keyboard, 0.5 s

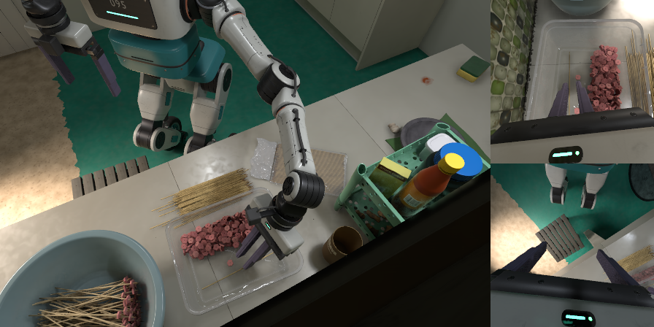R -399 539 559, 0 100 0, 95 0 -32, 128. L -8 715 164, -42 86 -28, -55 0 84, 20. Camera 757, -1 86 51, 100 1 0

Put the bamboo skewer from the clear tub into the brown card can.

L> d18 f9 s1 k2 j3
